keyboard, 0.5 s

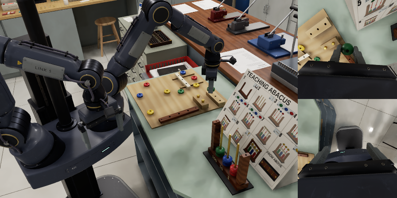R -191 573 643, 0 100 0, -77 0 -63, 110. L 232 704 1073, 0 100 0, -24 0 -97, 35. Base. Camera 1613, -5 57 82, 100 9 0

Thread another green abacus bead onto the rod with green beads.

L> a4 r26 s93 e20 x10
